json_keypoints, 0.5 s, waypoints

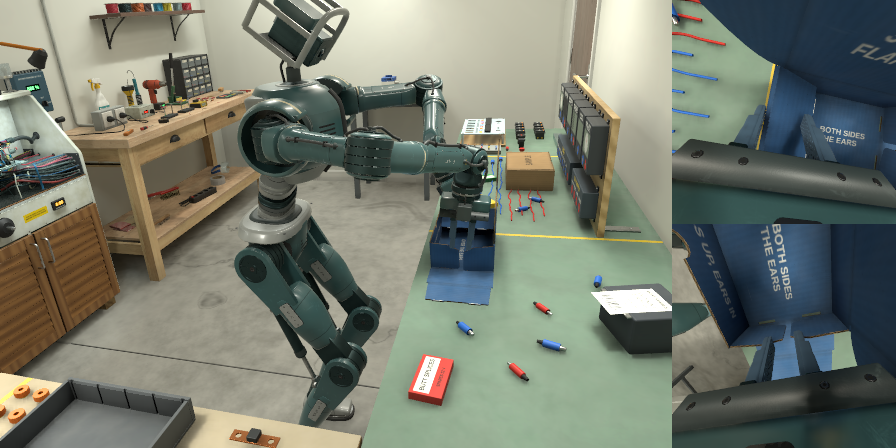R 469 -163 76, -8 0 -100, 100 0 -8, 27. L 488 47 70, 51 -4 -86, -4 -100 2, 48. Base. Camera 515 -1283 607, -28 88 -39, 96 27 -8
{"right": {"points": [478.8, -163.6, 195.6, 445.8, -163.0, 77.9, 492.8, -163.2, 74.2]}, "left": {"points": [427.3, 51.7, 172.9, 487.0, 13.3, 70.4, 489.8, 81.2, 69.1]}, "base": [0.0, 0.0, 0.000]}

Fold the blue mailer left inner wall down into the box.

{"right": {"points": [478.9, -164.1, 188.1, 445.1, -163.8, 70.3, 494.1, -164.0, 66.5]}, "left": {"points": [430.4, 60.5, 134.4, 488.9, 31.9, 30.1, 490.6, 85.1, 30.1]}, "base": [0.1, 0.1, 0.000]}
